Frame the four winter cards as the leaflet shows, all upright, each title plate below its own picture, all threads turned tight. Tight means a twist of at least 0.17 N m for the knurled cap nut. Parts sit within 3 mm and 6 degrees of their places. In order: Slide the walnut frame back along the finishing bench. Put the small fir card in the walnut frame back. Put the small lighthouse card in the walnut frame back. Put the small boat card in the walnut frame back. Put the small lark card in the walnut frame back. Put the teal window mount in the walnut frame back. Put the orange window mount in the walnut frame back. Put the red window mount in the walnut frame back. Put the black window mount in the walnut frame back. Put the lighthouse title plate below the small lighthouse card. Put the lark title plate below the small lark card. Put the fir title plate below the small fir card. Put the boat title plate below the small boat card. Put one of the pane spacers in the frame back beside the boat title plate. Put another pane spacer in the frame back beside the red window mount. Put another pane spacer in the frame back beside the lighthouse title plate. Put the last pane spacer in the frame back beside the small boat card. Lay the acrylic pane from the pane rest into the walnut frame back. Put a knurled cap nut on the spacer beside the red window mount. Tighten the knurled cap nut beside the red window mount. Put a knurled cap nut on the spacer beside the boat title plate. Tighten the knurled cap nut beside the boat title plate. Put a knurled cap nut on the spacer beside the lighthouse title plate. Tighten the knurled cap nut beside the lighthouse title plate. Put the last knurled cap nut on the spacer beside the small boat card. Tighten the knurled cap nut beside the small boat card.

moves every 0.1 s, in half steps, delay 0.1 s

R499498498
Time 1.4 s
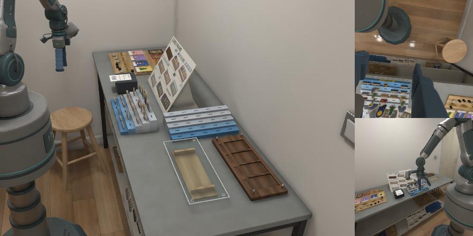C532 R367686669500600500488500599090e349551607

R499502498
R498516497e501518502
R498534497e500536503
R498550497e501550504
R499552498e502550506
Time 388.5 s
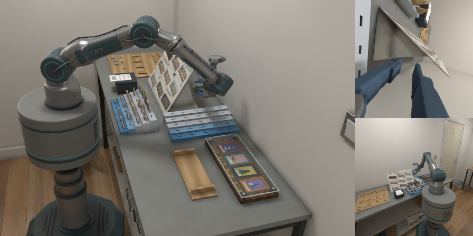C532 R526695652466543584495410544029e468619608

R376470496442478519500
R379484539443480514500
R390496576449484506500
R403504594456486501500
R414508605462490496500
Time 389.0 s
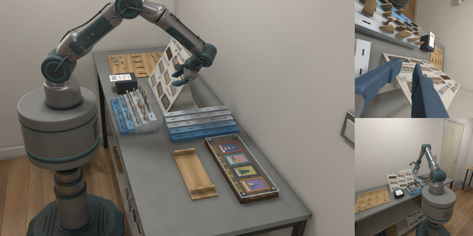C532 R498691658450569552496438579029e453595619

R422510609468492494500
R428510610474494492500
R432512612477496490500
R434512615480498490500
R437514616482498489500
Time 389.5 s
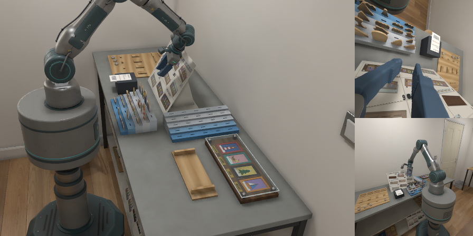C532 R480694685452583529488461591029e439585638

R440516616484498489500
R440516616486498488500
R440516616488500487500
R441516618491500484500
R441518618492500486500
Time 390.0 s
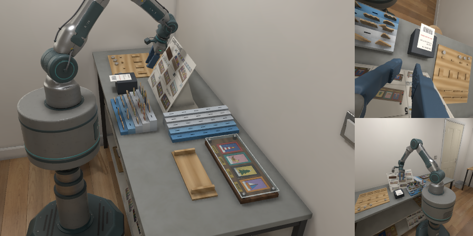C532 R464699715461591516484476596029e430584656

R441518618493500488500
R443520616495500486500
R442522615496500485500
R440522616498500487500
R440522616499500486500
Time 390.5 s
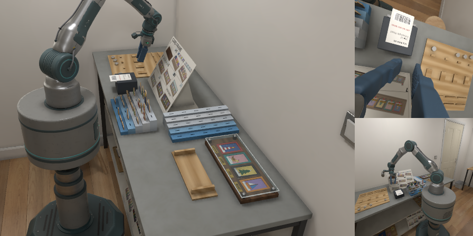C532 R449704745472596509480485597029e421589674

R439524614499500486500
R436526614501500484500
R436528614502500486500
R435530612505500486500
R432534609505500486500
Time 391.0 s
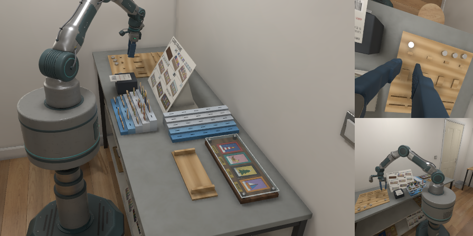C532 R433711775484598508479489597029e411600691

R430538606506500485500
R428544600508498487500
R428546590509498488500
R438548570508500491500
R450546550
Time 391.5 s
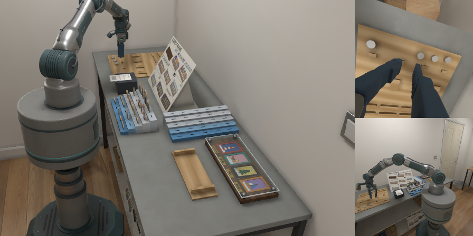C532 R415722800495599512476487596029e400617707

R469540529505500496500
R483530513
R491518504
R494512499
hold
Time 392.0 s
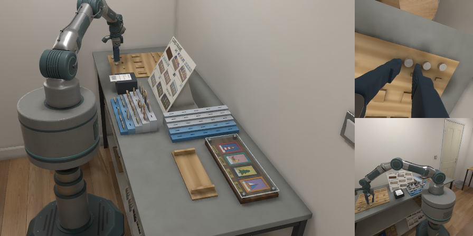C532 R409731806497599514476485596029e395626712

hold
R499496498
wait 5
R497510500
R497522500
R497530500
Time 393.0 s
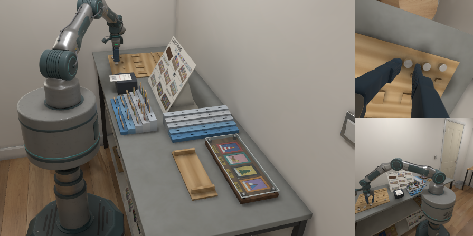C532 R409732806497599515476485596029e395627712

R497524500
R497518500
R498516497
R499512496
R499508496
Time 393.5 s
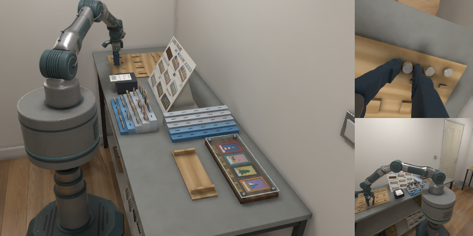C532 R408739807497599514476485596029e395631714

hold
hold
R499498498500500500492
hold
hold
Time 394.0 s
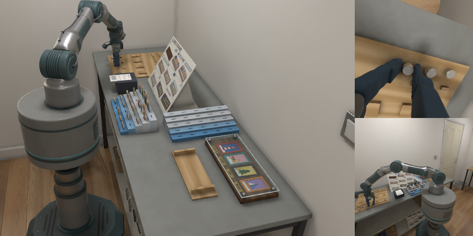C532 R408740806497599514476485596028e395632714

hold
hold
R498496497500500500496
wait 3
R499480498
R499464498
R499458498
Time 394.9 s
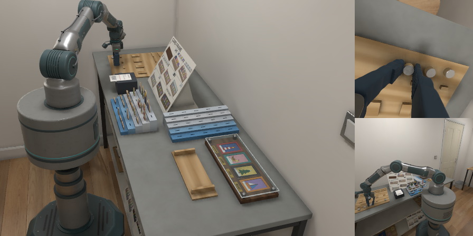C532 R408738807497599514476485596024e395631714

R499466496
R498476497
R499482498
hold
hold
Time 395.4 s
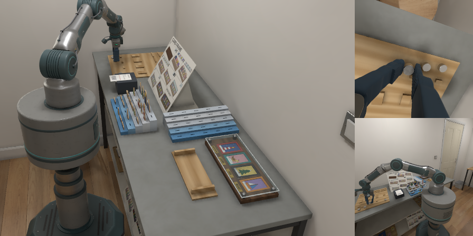C532 R408732807497599514476485596024e395627712

hold
R498496497 B501497500
B502486500
B504470500
B507455500
B509445500
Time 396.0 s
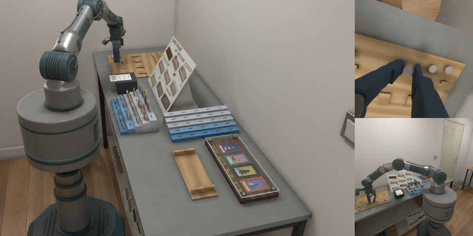C532 R410732799497599514476486596024e396627707

B509440500
B508442500
B508448500
B506459500
B504474500
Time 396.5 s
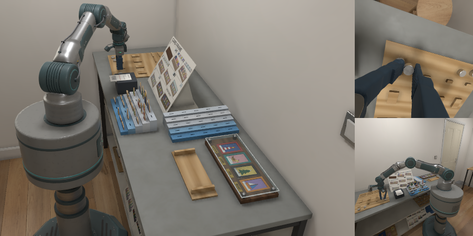C532 R418732772497599514476485596024e404627680

hold
hold
hold
hold
hold
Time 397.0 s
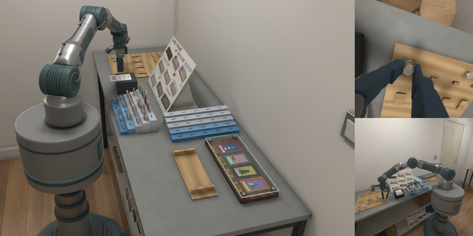C532 R419732768497599514476486596024e406627674

hold
hold
R506476491
R517452479
R539424455500496500500
R556416432500494500500
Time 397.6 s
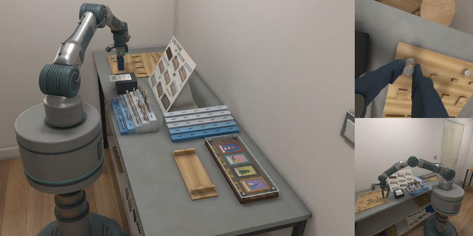C532 R422726766497599514476485596024e408619670

R569416415500492500500
R573426404498492501500
R572438397497490500500
R573446391497490500500
R570452387497492500500
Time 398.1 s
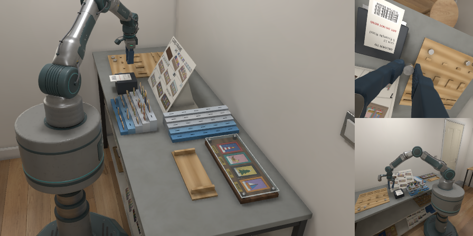C532 R440709744496599515469485594024e416597653

R570456384498492501500
R570462381498490501500
R571468378497490500500
R568474378497490500500
R568478378497490500500
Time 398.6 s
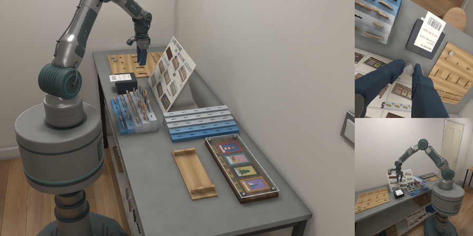C532 R456700718494599515462484591024e421585638

R568484378497490500500
R569488377499492498500
R569492377499492498500
R572494377498490501500
R573500379497490500500
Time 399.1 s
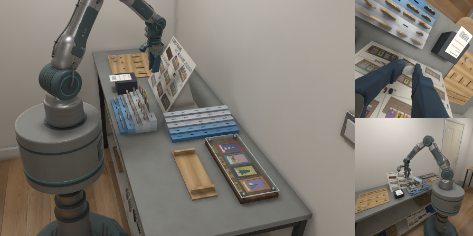C532 R474697688494599514455484588024e426577621

R575504380497490500500
R576506382499490498500
R579508382499490498500
R583514384497490500500
R585516387497490500500
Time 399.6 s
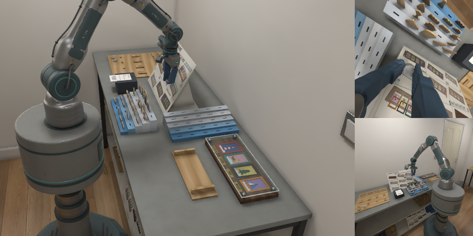C532 R493698659492599514447484583024e434577609

R589520392499492498500
R590522394499492498500
R595526397499490498500
R599530402499490498500
R604532408499490498500
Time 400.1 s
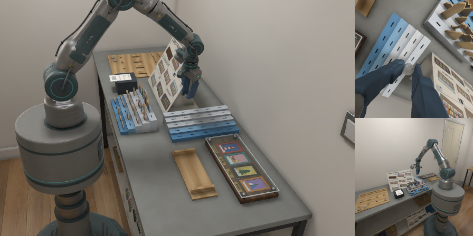C532 R516703632491599512441485579024e449583600

R606534414499492498500
R609538419499492498500
R611544425499492498500
R614548436499492498500
R612552445499492498500
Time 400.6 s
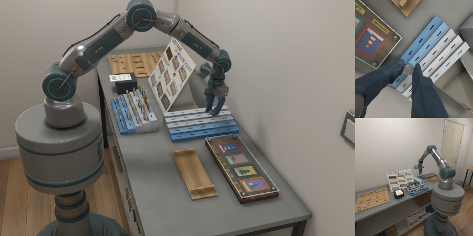C532 R543712611490599512435485574024e468601591

R594552458499494498500
R574548471500496497500
R546540485
R527530492
R513520498
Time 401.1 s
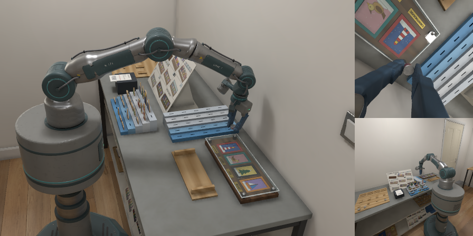C532 R565725601489599511431484571024e483626587

R507512500
R503506500
hold
hold
hold
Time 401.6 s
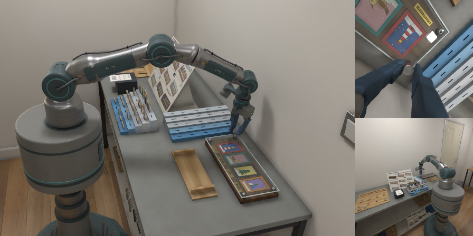C532 R567728601490599511431485571024e485631587

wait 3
R497506502
R497514502
R498518501
R498514501
R497510500
R497506500
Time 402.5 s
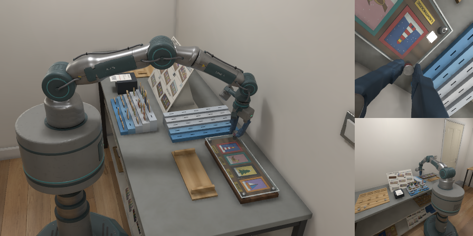C532 R567732601490599511431485571024e485633587

R497502500
hold
hold
hold
R497500500
R498502501500506500500
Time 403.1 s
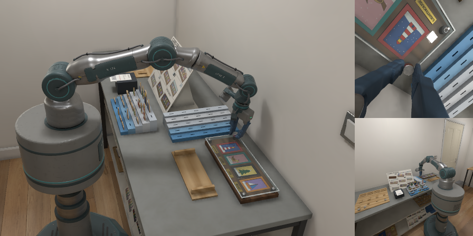C532 R567733601490599511431485571024e485633587

R501502504498548501500
R505502506498586501500
R505502506500572500500
R500502503
hold
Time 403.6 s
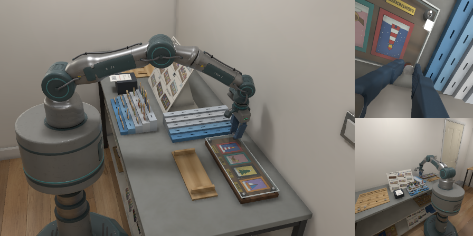C532 R569733602495599514467485593024e485631587

R497502502500500500500
hold
hold
R497502502500500500510
R497502502500500500506
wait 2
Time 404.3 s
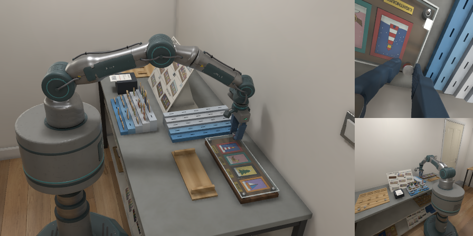C532 R569734602495599514468486593033e485631587

R497492500
R498480501
R498470501500500497500
R500470500502502493500
R506478498505502486500
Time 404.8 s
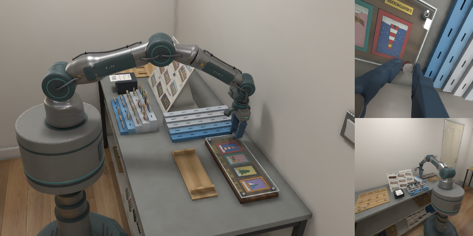C532 R569731603496599514467486593030e484629587

R514486495509504478500
R515492493509504476500
R512494493507504477500
R509498496505502484500
R503504498503502490500
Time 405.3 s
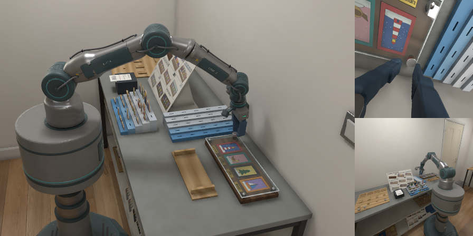C532 R572728602512597520468485593030e480619584

R500510500
R498510501500500497500
R498508501
hold
hold
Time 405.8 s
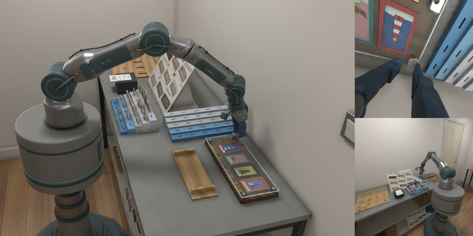C532 R573729601517596521467485593030e480618584

R506508501
R514508499
R518508491
R514508482
R502508476
